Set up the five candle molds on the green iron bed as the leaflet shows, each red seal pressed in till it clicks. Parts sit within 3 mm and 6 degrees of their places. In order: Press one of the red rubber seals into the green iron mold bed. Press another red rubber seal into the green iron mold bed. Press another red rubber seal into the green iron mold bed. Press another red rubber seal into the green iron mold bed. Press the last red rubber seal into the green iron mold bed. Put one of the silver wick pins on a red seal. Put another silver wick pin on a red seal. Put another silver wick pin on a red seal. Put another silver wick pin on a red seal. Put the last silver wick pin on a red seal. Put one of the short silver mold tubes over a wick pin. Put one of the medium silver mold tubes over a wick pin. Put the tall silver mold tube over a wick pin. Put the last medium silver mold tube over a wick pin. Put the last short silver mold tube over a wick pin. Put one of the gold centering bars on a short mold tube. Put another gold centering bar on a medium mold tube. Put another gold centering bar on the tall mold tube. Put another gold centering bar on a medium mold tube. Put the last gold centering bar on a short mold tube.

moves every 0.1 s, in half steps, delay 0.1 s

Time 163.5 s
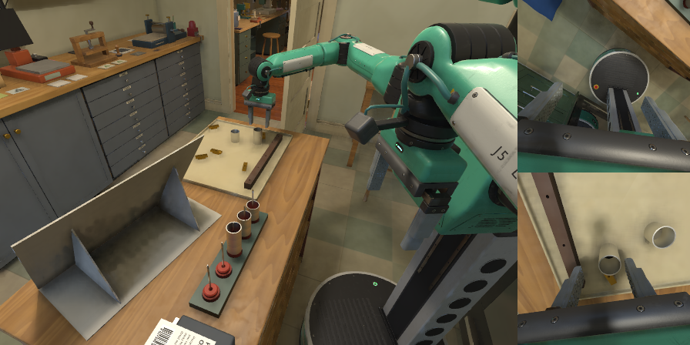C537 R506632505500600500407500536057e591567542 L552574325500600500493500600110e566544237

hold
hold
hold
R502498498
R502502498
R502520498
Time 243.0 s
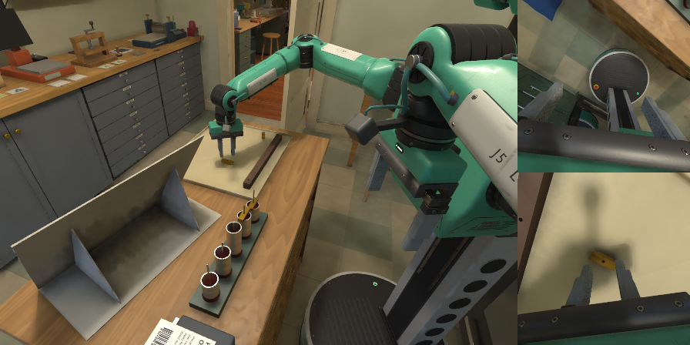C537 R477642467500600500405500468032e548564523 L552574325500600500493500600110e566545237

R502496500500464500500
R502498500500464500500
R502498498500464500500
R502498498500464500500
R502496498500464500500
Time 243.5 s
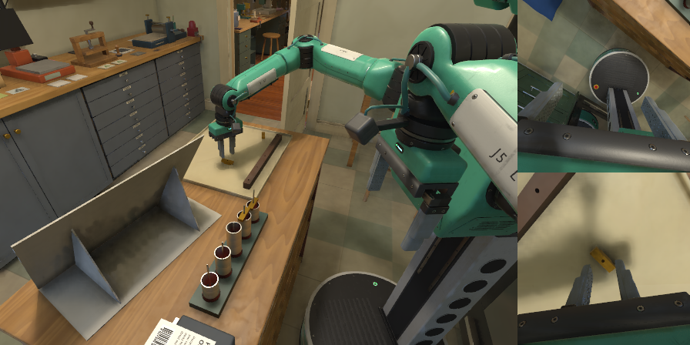C537 R477642467500600500422500438032e548565523 L552574325500600500493500600110e566545237

R502498500500464500500
R502498500500464500500e496498497
R502500500500464500500
R502500500500464500500
R502504500500468500500
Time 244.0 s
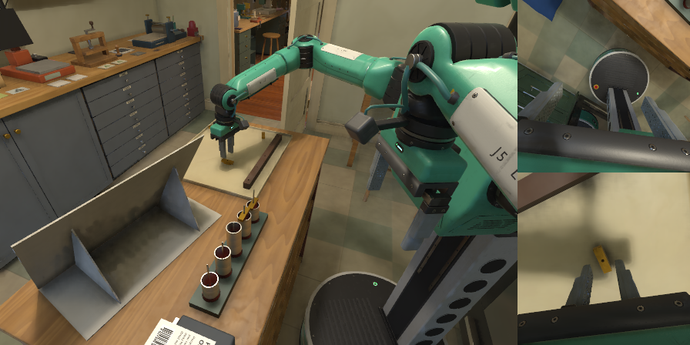C537 R477642467500600500447500415032e548565523 L552574325500600500493500600110e566544237

R502504498500476502500
R502504498500486500500
hold
hold
hold
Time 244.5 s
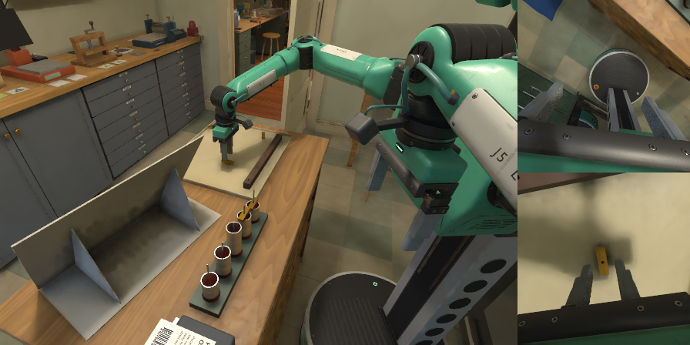C537 R477643466500600500464500407032e548566523 L552574325500600500493500600110e566544237

R502514502
R501530504500502502500
R502532502e493506493
R502522500
R502510498
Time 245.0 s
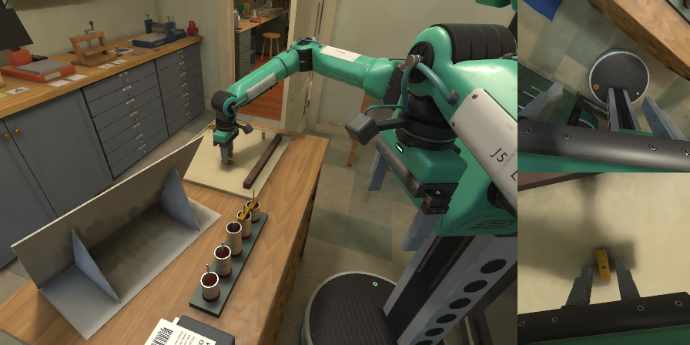C537 R477649467500600500463500407032e548567522 L552574325500600500493500600110e566545237

hold
hold
R502498500
R502498500500500500468
hold
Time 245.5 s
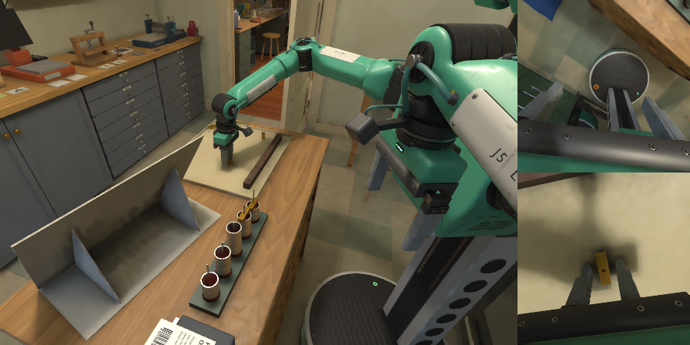C537 R477650467500600500463500407023e548567522 L552574325500600500493500600110e566544237

hold
hold
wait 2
R503492496
R508466487500506500500
R514440474500514500500
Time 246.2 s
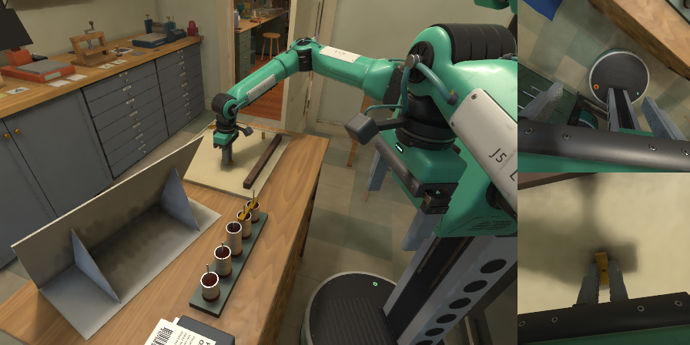C537 R478649467500600500463500407013e548567522 L552574325500600500493500600110e566545237

R523432451500524500500
R530438431500532500500
R533448422500538498500
R531458422500538498500
R531464422500538500500e468478469
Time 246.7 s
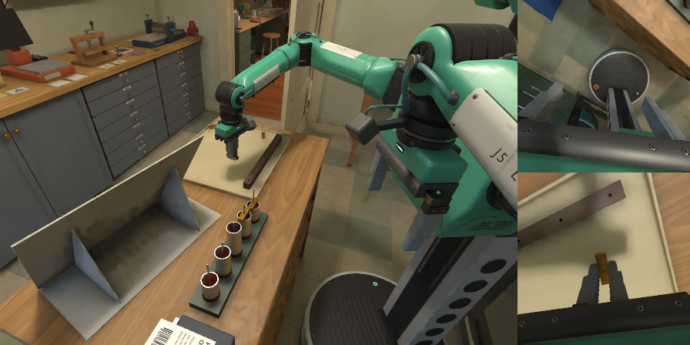C537 R484634451500600500439500421013e546562520 L552574325500600500493500600110e566544237

R531466422500538500500e466478467
R529470421500538500500e465478463
R527472421498538500500
R525472421498538500500
R523472420500538500500
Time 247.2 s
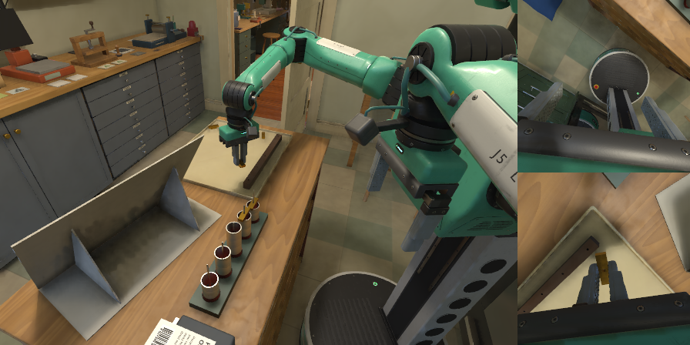C537 R492625428500600500413500450013e535555509 L552574324500600500493500600110e566544237

R521472420500538500500
R519472420500538500500
R517472420500538500500e462476438
R513472419498538500500
R512472417498538500500
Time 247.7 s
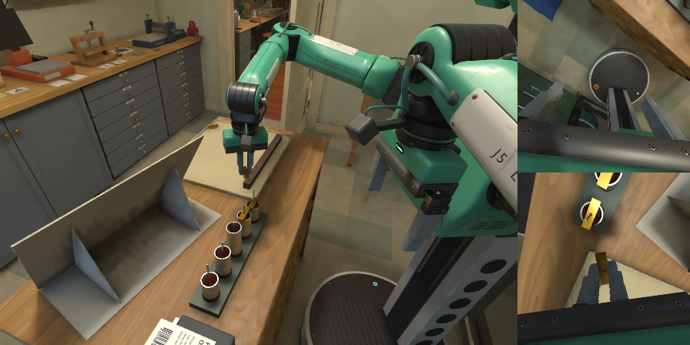C537 R496618406500600500401500483013e525550493 L552574324500600500493500600110e566544237

R507474418500538500500
R503478420500538500500
R499480419500538500500
R493484418500538500500e475484420
R489494422500536500500e479490422
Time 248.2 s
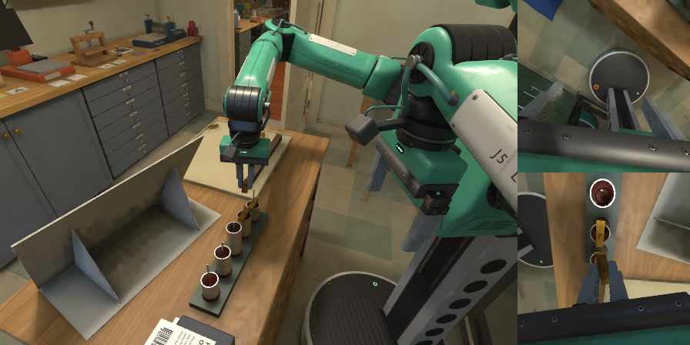C537 R496613386500600501401500515013e518547477 L552574324500600500493500600110e566544237

R487512436498530500500e481504433
R489526452498524502500
R493520477500514502500
R499506494
hold
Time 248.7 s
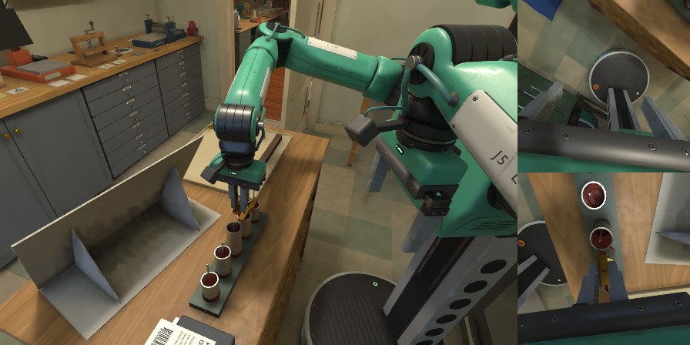C537 R493617372500600501407500536013e514546462 L552574324500600500493500600110e566544237

hold
hold
hold
R501498504
R501498506
hold
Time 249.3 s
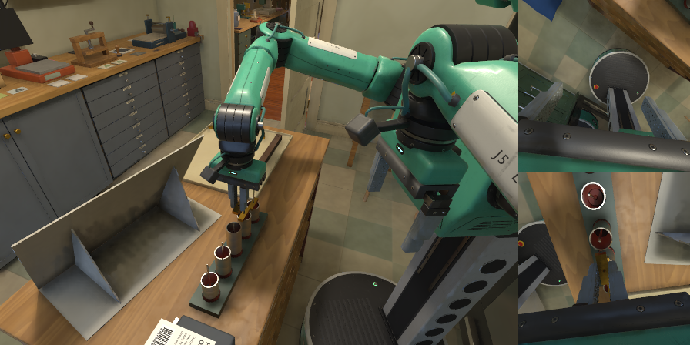C537 R493617373500600500407500536013e514546462 L552574324500600500493500600110e566544237

hold
hold
R496500485
R490502470
R489504462
R491506466
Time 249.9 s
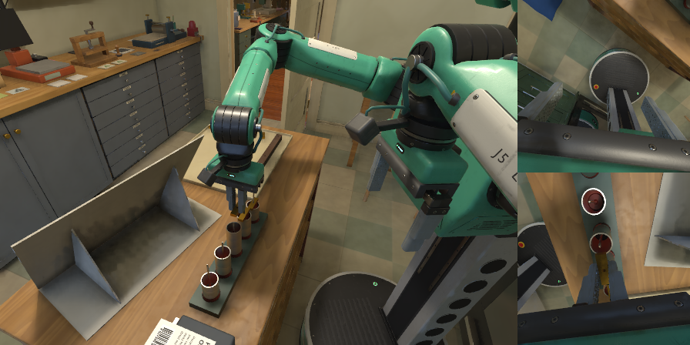C537 R492617370500600501407500536013e513547459 L552574324500600500493500600110e566544237

R495510481
R499514496
R501514504
R503514505
hold
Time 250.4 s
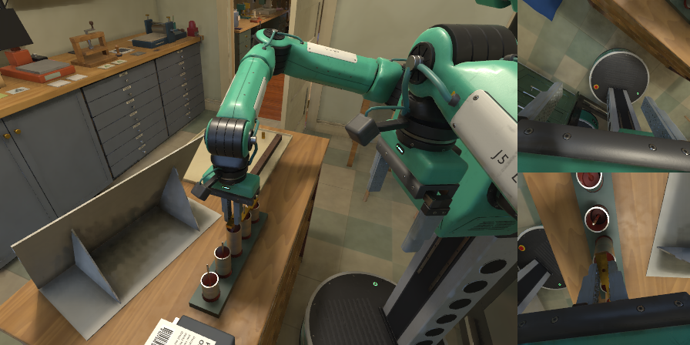C537 R490621365500600500407500536013e512550454 L552574324500600500493500600110e566544237

R502502502
R502498502
hold
R502500502
R501510504
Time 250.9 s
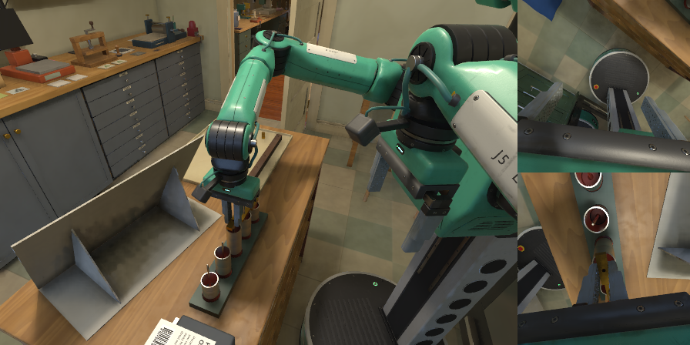C537 R490622365500600500407500536013e512550454 L552574324500600500493500600110e566544237

R503520506
R503522505
R502516502
hold
R502502502
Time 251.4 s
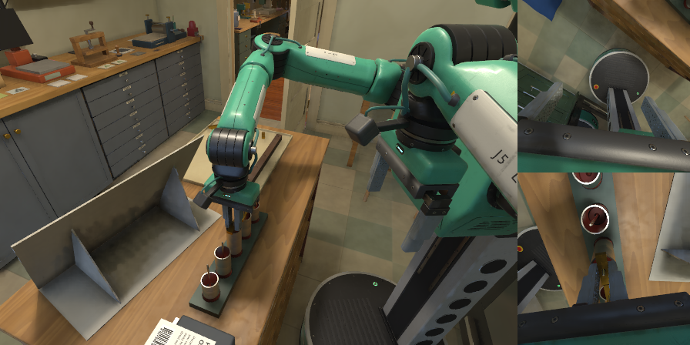C537 R490626366500600500407500536013e512552454 L552574324500600500493500600110e566544237

hold
hold
R502502502498500500519
hold
R502500502500500500500
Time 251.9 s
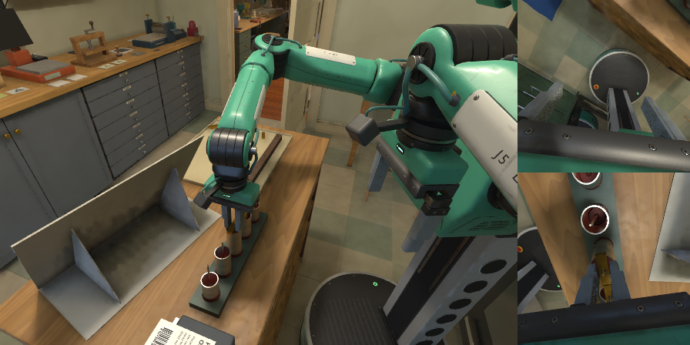C537 R490626366500600500407500536028e512553454 L552574324500600500493500600110e566544237

hold
R502480502
R502446502
R510428518500498500500
R524436546500496500500
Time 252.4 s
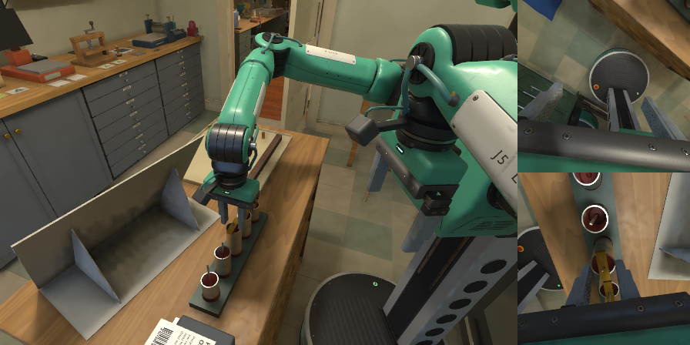C537 R490622366500600500407500536032e512550455 L552574324500600500493500600110e566544237

R534460575500496500500
R539492594500494500500e522490588
R538514602500492500500e527502597
R537522608500492498500e532510601
R533520608500494498500
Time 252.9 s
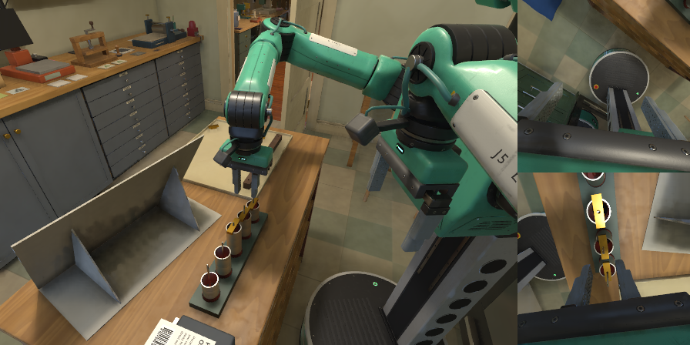C537 R499615387499600500405499531032e519546480 L552574324500600500493500600110e566544237

R529520607500494500500
R527520609500492500500
R525522611500492500500
R521520610502494500500e562516590
R519520610502494498500e567516584
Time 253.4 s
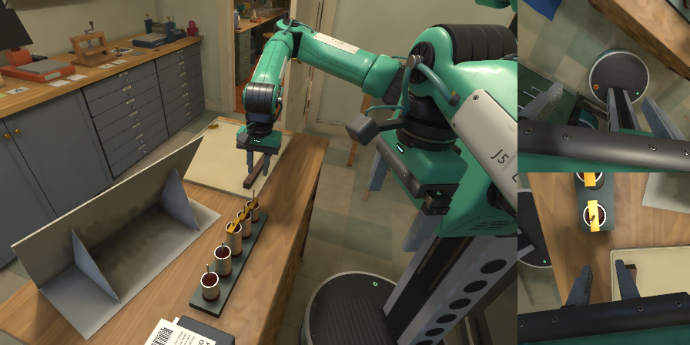C537 R506621416499600499403500524032e534551507 L552574324500600500493500600110e566544237

R517520609500492498500e573520581
R515520607500492500500
R513520609502494500500
R513520609502494500500
R511520609500492500500
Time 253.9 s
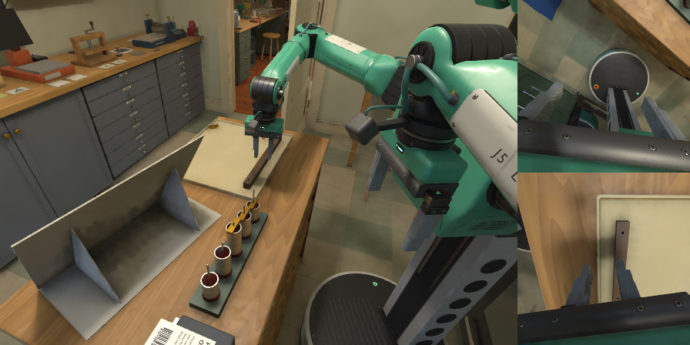C537 R509627445500600500402500518032e556557528 L552574325500600500493500600110e566544237

R509520610500492500500e589522553
R507520610502494500500e583518542
R507518610502494500500
R507518608502492500500
R505518608502492500500
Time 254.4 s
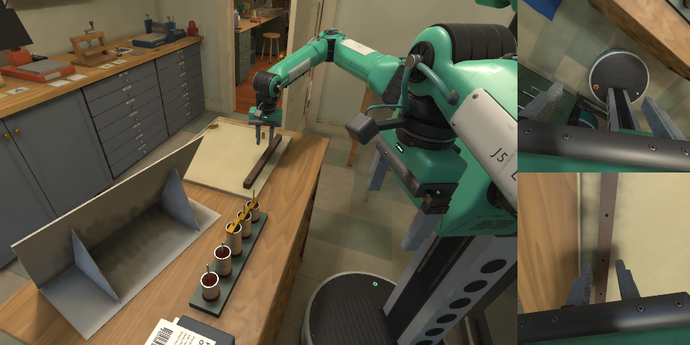C537 R511632472500600499401500512032e576563538 L552574325500600500493500600110e566544237

R503520607502494500500
R503520609500494500500
R501518609500494500500
R501518607502494500500
R500522599502494500500
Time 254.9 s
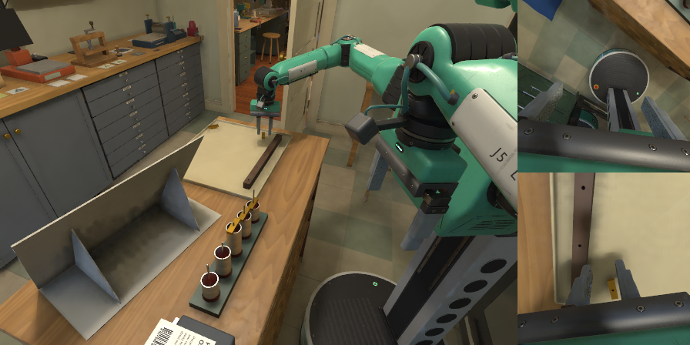C537 R512638504500600499400500505032e596569543 L552574325500600500493500600110e566544237

R501526581502494500500
R502522555502496502500
R501508524
hold
hold
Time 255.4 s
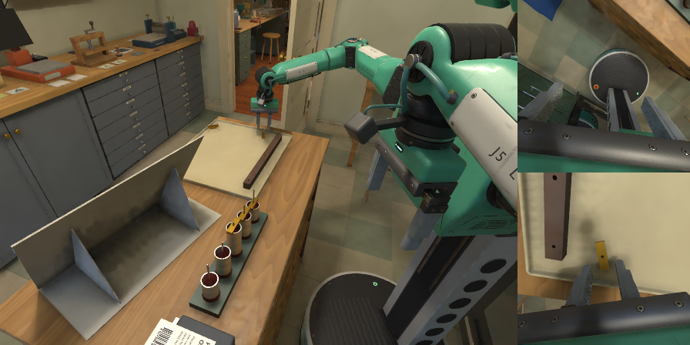C537 R512643520500600500400500501032e600570543 L552574325500600500493500600110e566544237

hold
hold
R503498496
R503498494
R503496494
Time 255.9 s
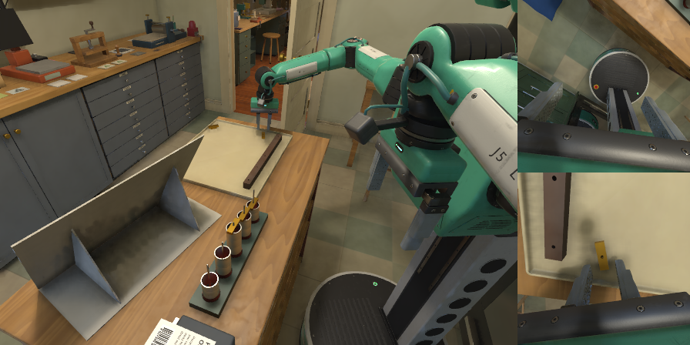C537 R512643519500600500400500501032e600570543 L552574325500600500493500600110e566544237

hold
hold
hold
R503516494
R502532488
R501534490
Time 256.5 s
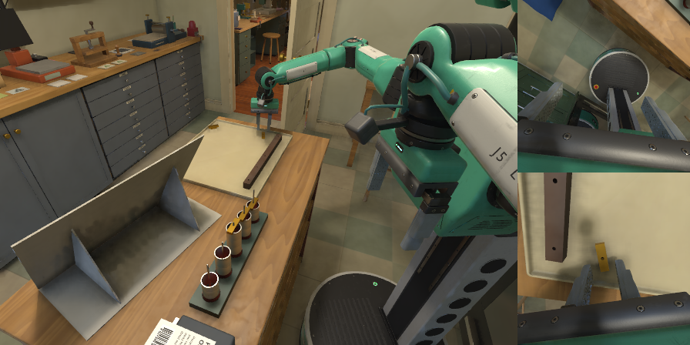C537 R512646518500600500400500501032e599570543 L552574325500600500493500600110e566544237

R503524496
R504512499
R502502498500500500500
hold
hold
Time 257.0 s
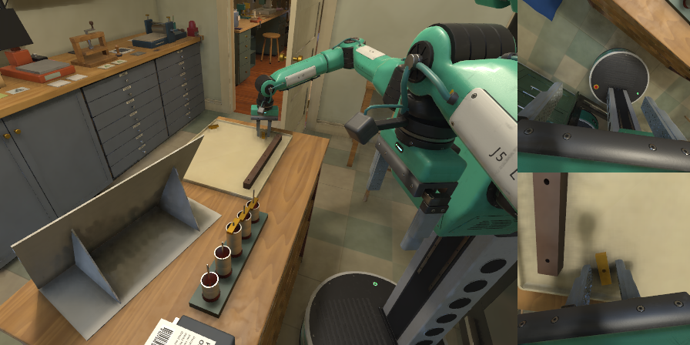C537 R512650518500600500400500501032e598570543 L552574325500600500493500600110e566544237

R502498498500500500468
hold
hold
hold
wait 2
R503492496
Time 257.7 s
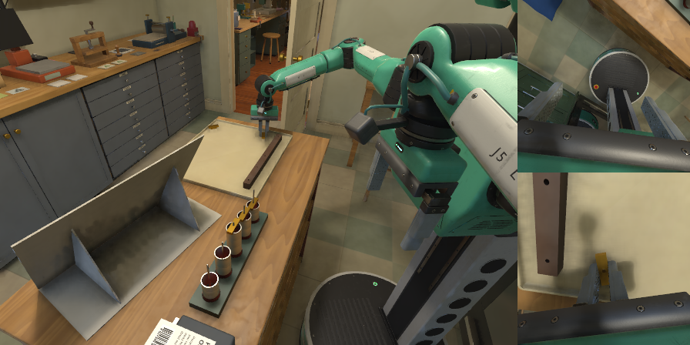C537 R512651518500600500400500501013e598570543 L552574325500600500493500600110e566544237

R505470480500502500500
R508448457500504500500
R510444429500504500500
R511452405500506500500
R509462394500506500500
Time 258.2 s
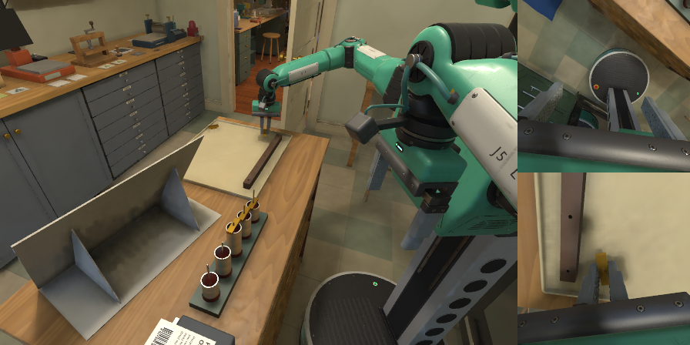C537 R513641507500600500400500504013e598569543 L552574325500600500493500600110e566544237

R505470392500506500500e445482490 Le498502502
R501472391500506500500
R498470389500506500500
R497476391498508498500
R495476390498508500500
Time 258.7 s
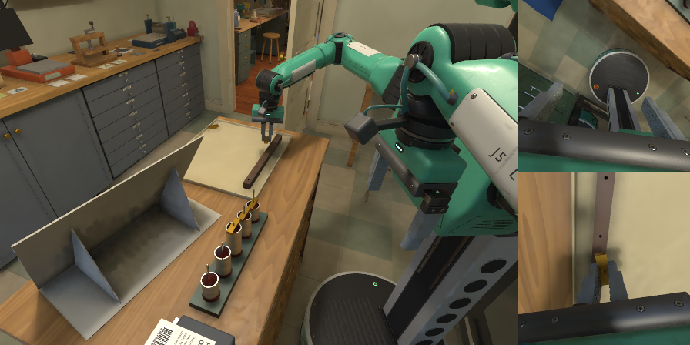C537 R513633475500600501401500511013e579564539 L552574325500600500493500600110e566544237

R491476390498506500500e407472461
R489474391498506500500e402466450
R487474391500506500500e403468446
R487476391500506500500e406470438
R483476391498506500500
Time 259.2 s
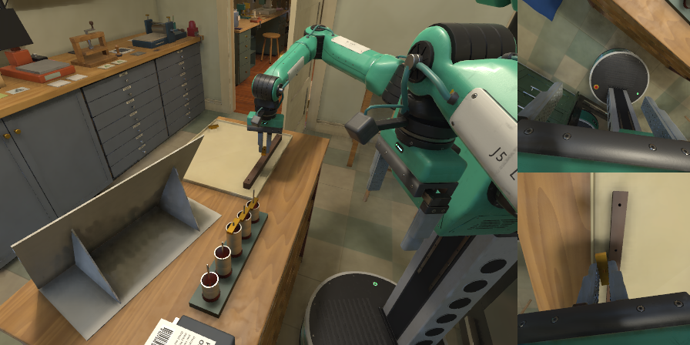C537 R510627446500600501401500517013e554556526 L552574325500600500493500600110e566544237

R481474392498508502500
R481474392500508502500
R481474394500506500500
R479474394498506500500e428476409
R477474394498506500500e434476406
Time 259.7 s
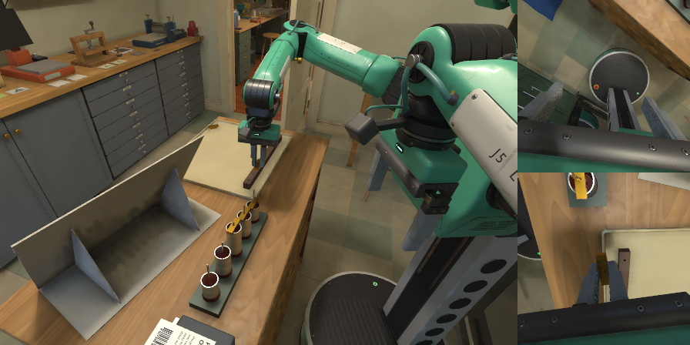C537 R504621420500600501403500523013e536551509 L552574324500600500493500600110e566545237

R477476394500506502500e441480405
R476476396500506502500e449486406
R476474396498508502500e455488403
R474476395498508500500e460490399
R472478395500506500500
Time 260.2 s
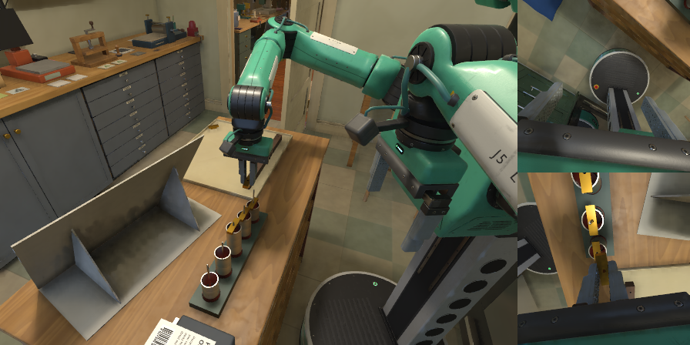C537 R497615392500600500404500529013e521546483 L552574324500600500493500600110e566544237

R472480395500506502500
R472488395500506502500
R472496399498506502500
R477516420498506500500
R483530445
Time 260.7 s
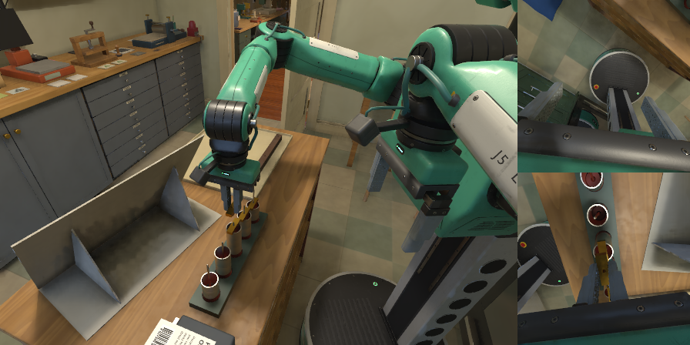C537 R489612364500600500406500535013e513545455 L552574324500600500493500600110e566544237

R492524473500502502500
hold
R501498504
hold
hold
